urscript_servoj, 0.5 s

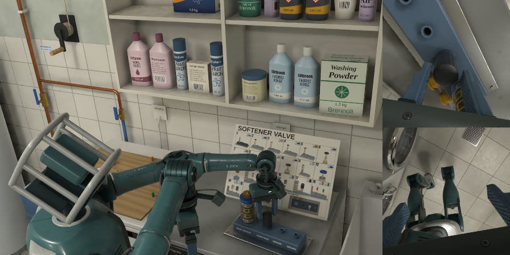R joints 152 42 -110 111 -41 98 -116, 311 -165 345, 0 0 -100, 0 -100 0, 110. L joints 93 13 -88 38 -90 94 -65, 636 171 111, 0 0 -100, -100 -1 0, 42. Torso joints 360. Base. Camera 212 -1007 1092, 14 88 -45, 98 -20 -9
servoj([2.6523, 0.7392, -1.9167, 1.9312, -0.7084, 1.7141, -2.0279]) # right
rq_move(0) # right
servoj([1.6166, 0.2266, -1.5329, 0.6584, -1.5784, 1.6374, -1.1317]) # left
rq_move(158) # left
set_torso([0.360])
set_base([0.000, 0.000, 0.0000])

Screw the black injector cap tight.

servoj([1.6155, 0.2311, -1.5296, 0.6661, -1.5806, 1.6352, -0.0117]) # left
set_base([0.000, 0.000, -0.0001])
